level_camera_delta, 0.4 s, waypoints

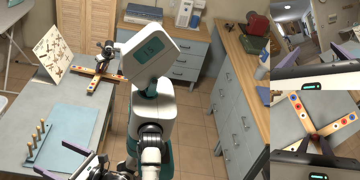R -126 1066 1583, -23 94 26, 74 -1 68, 42. L -191 745 550, -90 7 44, 44 10 89, 128. Base. Camera 1151, 8 61 79, 99 -13 0

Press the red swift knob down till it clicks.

R495474504500499500500 L500500500 B500500500
